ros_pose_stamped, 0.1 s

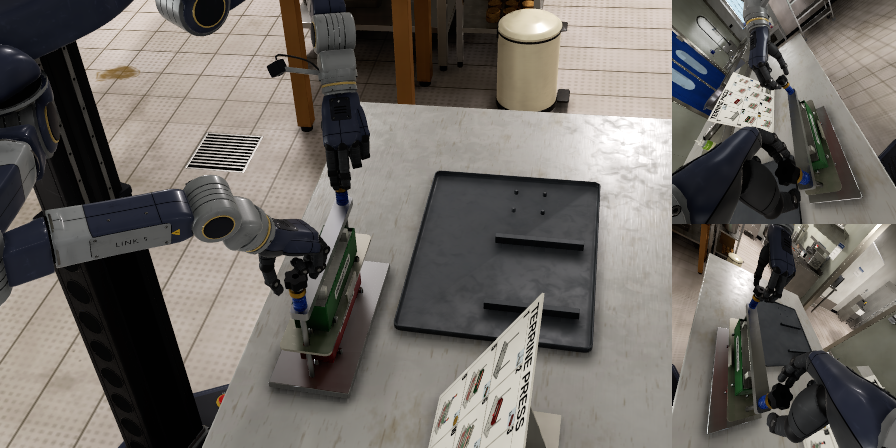R 448 -96 243, 0 0 -100, 37 93 0, 44, tips 16 17 124, 24 76 125, 6 76 125, -10 40 66, -21 39 59. L 378 163 242, 0 1 -100, -55 84 1, 44, tips 15 -17 124, 24 -76 125, 6 -76 126, -10 -40 66, -21 -39 59. Base. Camera 1066 -862 1151, -44 63 -64, 86 50 -10
right_pose: {position: {x: 0.4476, y: -0.0958, z: 0.2433}, orientation: {x: 0.189, y: 0.982, z: -0.002, w: 0.000}}
right_gripper: {position: 0.0441}
right_thumb: {thumb_x: 0.0155, thumb_y: 0.0171, thumb_z: 0.1244}
right_index: {index_x: 0.0236, index_y: 0.0762, index_z: 0.1252}
right_middle: {middle_x: 0.0063, middle_y: 0.0761, middle_z: 0.1251}
right_ring: {ring_x: -0.0100, ring_y: 0.0399, ring_z: 0.0660}
right_little: {little_x: -0.0213, little_y: 0.0390, little_z: 0.0592}
left_pose: {position: {x: 0.3782, y: 0.1627, z: 0.2423}, orientation: {x: -0.285, y: 0.959, z: 0.003, w: 0.002}}
left_gripper: {position: 0.0436}
left_thumb: {thumb_x: 0.0149, thumb_y: -0.0174, thumb_z: 0.1241}
left_index: {index_x: 0.0237, index_y: -0.0757, index_z: 0.1251}
left_middle: {middle_x: 0.0062, middle_y: -0.0765, middle_z: 0.1256}
left_ring: {ring_x: -0.0097, ring_y: -0.0402, ring_z: 0.0656}
left_little: {little_x: -0.0212, little_y: -0.0390, little_z: 0.0592}
base: {forward: 0.0000, left: 0.0000, turn_left: 0.000}

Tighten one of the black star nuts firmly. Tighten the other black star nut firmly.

right_pose: {position: {x: 0.4478, y: -0.0965, z: 0.2422}, orientation: {x: 0.061, y: 0.998, z: -0.002, w: 0.000}}
right_thumb: {thumb_x: 0.0159, thumb_y: 0.0163, thumb_z: 0.1243}
right_index: {index_x: 0.0238, index_y: 0.0769, index_z: 0.1257}
right_ring: {ring_x: -0.0101, ring_y: 0.0407, ring_z: 0.0652}
right_little: {little_x: -0.0213, little_y: 0.0389, little_z: 0.0589}
left_pose: {position: {x: 0.3776, y: 0.1605, z: 0.2414}, orientation: {x: -0.394, y: 0.919, z: 0.001, w: 0.000}}
left_gripper: {position: 0.0435}
left_thumb: {thumb_x: 0.0149, thumb_y: -0.0172, thumb_z: 0.1241}
left_index: {index_x: 0.0237, index_y: -0.0749, index_z: 0.1251}
left_middle: {middle_x: 0.0062, middle_y: -0.0765, middle_z: 0.1255}
left_ring: {ring_x: -0.0098, ring_y: -0.0402, ring_z: 0.0655}
left_little: {little_x: -0.0213, little_y: -0.0390, little_z: 0.0589}
base: {forward: -0.0001, left: 0.0000, turn_left: 0.001}
